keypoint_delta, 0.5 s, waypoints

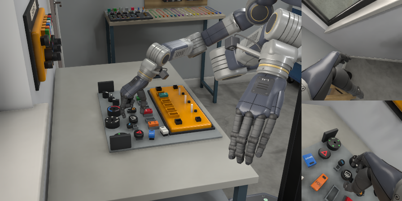R -73 620 1143, 0 100 0, -91 0 -42, 36, tips 15 11 124, 15 82 125, 7 44 74, -10 40 66, -21 39 60. L 191 391 598, 0 100 0, 58 0 82, 96, tips 15 12 123, 21 -106 124, 4 -106 125, -13 -107 122, -28 -104 102. Base. Camera 673, 0 45 90, 100 1 0

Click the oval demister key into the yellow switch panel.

R501518500492501497507501502t500507500i500493500m500500499r500500500l501500499 L500500500 B500500500
